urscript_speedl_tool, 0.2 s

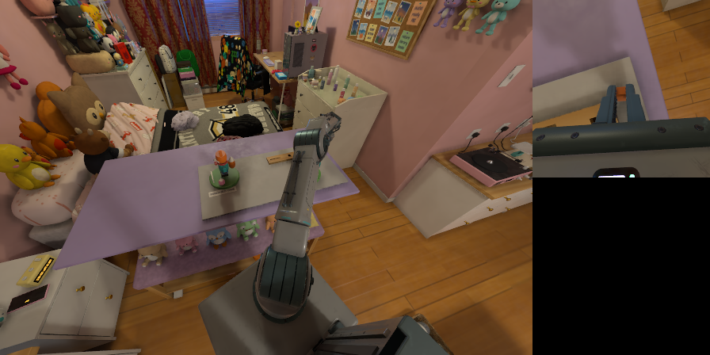R 301 639 862, -4 91 42, 100 1 9, 12. Camera 681, 0 73 68, 100 0 0

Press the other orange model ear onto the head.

speedl(in_tool([0.028, -0.099, -0.132, -0.02, 0.00, -0.06]), a=5)
rq_move(255)
